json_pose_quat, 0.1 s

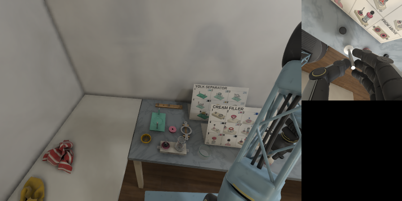R 408 -452 988, 5 -10 -99, 48 -87 11, 8, tips 0 -15 176, 30 10 177, 0 16 178, -30 11 177. Base. Camera 23 206 1736, 73 2 -68, 3 -100 0
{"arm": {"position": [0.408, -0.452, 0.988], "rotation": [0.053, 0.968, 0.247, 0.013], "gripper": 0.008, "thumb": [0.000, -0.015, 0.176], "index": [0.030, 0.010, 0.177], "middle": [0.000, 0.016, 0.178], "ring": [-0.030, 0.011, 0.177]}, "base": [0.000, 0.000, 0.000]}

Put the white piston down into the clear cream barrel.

{"arm": {"position": [0.409, -0.441, 0.998], "rotation": [0.052, 0.960, 0.276, 0.014], "gripper": 0.000, "thumb": [0.000, -0.014, 0.176], "middle": [0.000, 0.012, 0.177]}}
